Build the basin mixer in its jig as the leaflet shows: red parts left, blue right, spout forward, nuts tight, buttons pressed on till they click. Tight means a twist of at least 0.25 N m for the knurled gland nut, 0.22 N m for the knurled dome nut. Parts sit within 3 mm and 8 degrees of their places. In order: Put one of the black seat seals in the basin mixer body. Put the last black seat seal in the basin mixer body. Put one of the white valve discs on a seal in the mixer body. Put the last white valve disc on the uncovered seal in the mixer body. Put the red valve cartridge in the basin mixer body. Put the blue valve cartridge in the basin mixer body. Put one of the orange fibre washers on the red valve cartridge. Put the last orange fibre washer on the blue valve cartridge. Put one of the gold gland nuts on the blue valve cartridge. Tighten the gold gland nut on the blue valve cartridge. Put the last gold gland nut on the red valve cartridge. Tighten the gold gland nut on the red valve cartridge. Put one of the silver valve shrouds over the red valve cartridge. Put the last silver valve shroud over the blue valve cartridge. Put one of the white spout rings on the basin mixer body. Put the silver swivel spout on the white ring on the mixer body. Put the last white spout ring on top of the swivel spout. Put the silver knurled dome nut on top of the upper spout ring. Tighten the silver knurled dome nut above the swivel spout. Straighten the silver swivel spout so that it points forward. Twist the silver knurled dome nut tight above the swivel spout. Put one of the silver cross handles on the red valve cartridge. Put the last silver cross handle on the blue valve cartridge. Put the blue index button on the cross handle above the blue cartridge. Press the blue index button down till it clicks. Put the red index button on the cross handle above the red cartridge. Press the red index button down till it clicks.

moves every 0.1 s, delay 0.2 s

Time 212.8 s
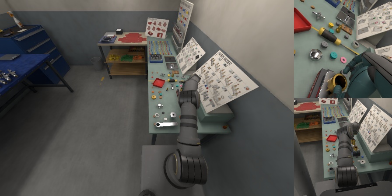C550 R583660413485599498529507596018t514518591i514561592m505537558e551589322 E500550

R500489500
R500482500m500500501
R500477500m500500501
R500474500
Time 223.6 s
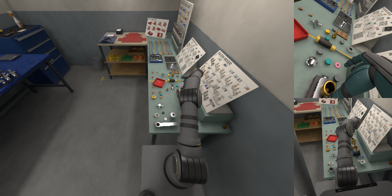C550 R583648413484599498529507596058t514492604i513589604m505536562e550584320 E500550

hold
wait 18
R494497494500500499500t500501500i500495501
R488496486t500507501i500488497
R476497474500499498500t500510499i500483489
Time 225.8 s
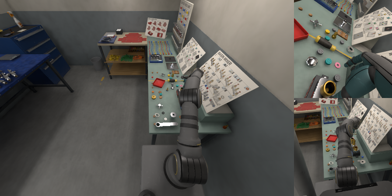C550 R583648413484599498529507596060t513490603i513589604m505537562e549584320 E500550

R466501463500499497500t500512493i500486487
R458506454500499496500t500513487i500490491
R454510449500498496500t500510488i500492497
R454513448500498496500t500511492i500497499e475464464
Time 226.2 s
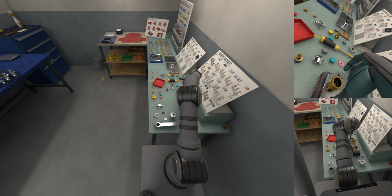C550 R575647404487599499528505596038t513503600i513569593m505537562e541571312 E500550

R454515448500498496500t499504499i500497499
R454517449500499496500t500507499i502491498m500500499
R454518449499499496500t500503499i500498500m500500501
R455519449499499496500t501505498i501496499m500500499
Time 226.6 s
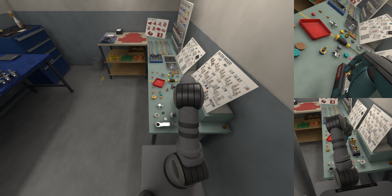C550 R560652387492600500527502596024t513513591i514563591m505537562e535559300 E500550

R455520450500498496500t500501500i499504501m500500501
R459522453500498496500
R463522458i499503501
R471521467500499497500
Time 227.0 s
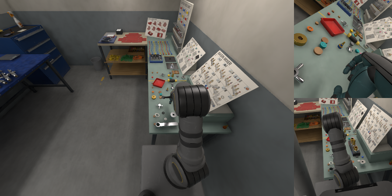C550 R545658371497600500525501597018t513518590i514560591m505536562e533554291 E500550

R480518477
R489512487
hold
hold
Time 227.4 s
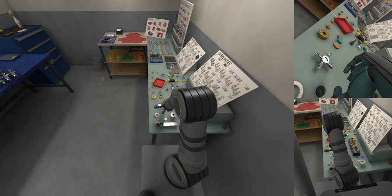C550 R536665360500600501524499597020t513517591i514562592m505536563e533553290 E500550

hold
hold
R502511501
R502521501
R503531501
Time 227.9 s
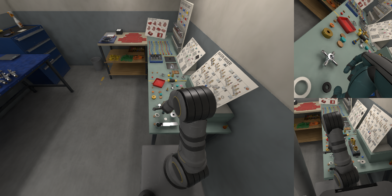C550 R535666359500600500524500597020t513517591i514562592m505536563e533554290 E500550

R502533500
R501528500
R500521500
R500512500
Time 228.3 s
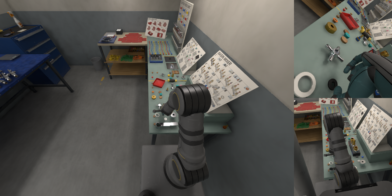C550 R536675359500600500524500597020t513517591i514562592m505536563e534559299 E500550

hold
hold
hold
hold
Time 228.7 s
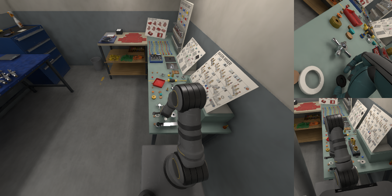C550 R535680359500600500524500597020t513517591i514562592m505536563e535561302 E500550

Rt501505500i500495500
R501500500
Ri501495500
Ri501495500
Ri501495500
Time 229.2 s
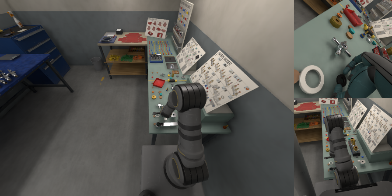C550 R535680359500600500524500597013t514521591i514557592m505536563e535561302 E500550

Rt500502500i500495500
Rt500503500i500495500
Rt500500499i500499499m500500499
Rt501502498i501497498m500500498
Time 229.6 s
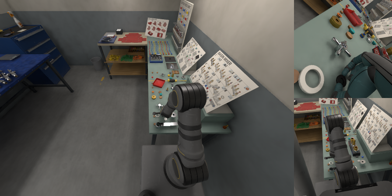C550 R535680359500600500524500597010t514522591i515553592m505536563e535561302 E500550

Rm500500497
Rt500504499i500496499
Rt500502499i500497499m500500497
R500496501
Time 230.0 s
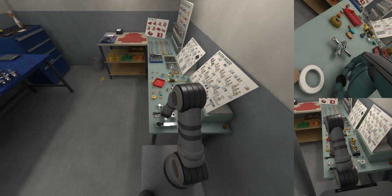C550 R535680359500600500524500597010t515523591i515553592m505536560e535561302 E500550

R501493501m500500498
R500488500
R501486500
R500483500
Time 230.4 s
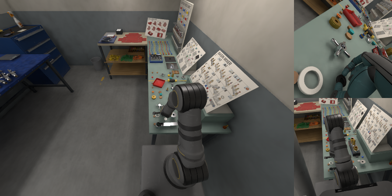C550 R536678359500600500524500597010t515523591i515554592m505537557e535560301 E500550

R500482501
R500486501
hold
hold
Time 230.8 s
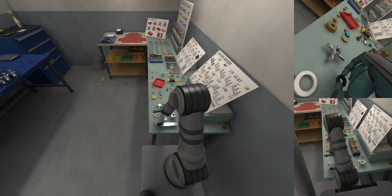C550 R535672359500600500524500597010t515523591i515554592m505536557e534557296 E500550

hold
hold
R509491503
R519482506
R535474512500501500500
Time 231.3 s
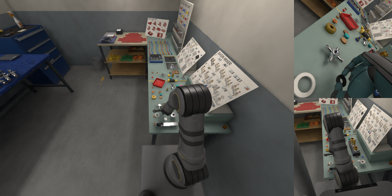C550 R536671359500600500524500597010t515523591i515554592m505536557e534556295 E500550

R548470516
R559470520499502500500
R564471521499502500500
R566473522500503500500
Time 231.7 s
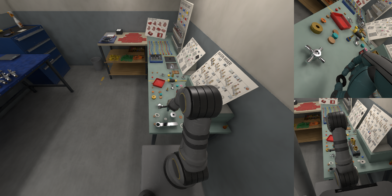C550 R549662364500600500525500597010t515523591i515554592m505536557e539553291 E500550

R566476521t499501499
R563480521500502499500
R558485519500502499500
R545493515
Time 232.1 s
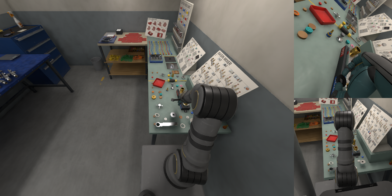C550 R573653372500600500528500596010t514523591i515553592m505536557e548554291 E500550

R533500511
R518503506
hold
R502500501
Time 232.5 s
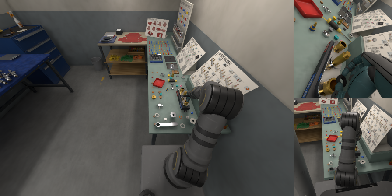C550 R583653375501600499529500596010t514523591i515553592m505536557e554556294 E500550

hold
hold
R500506500
R499512499
R499516499
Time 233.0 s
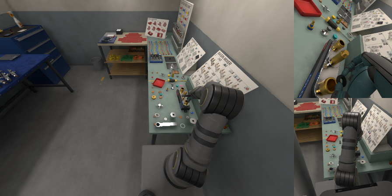C550 R584653376501600500529500596010t514523591i515553592m505536557e555557294 E500550

R499515499
R500512500
R501509500
hold
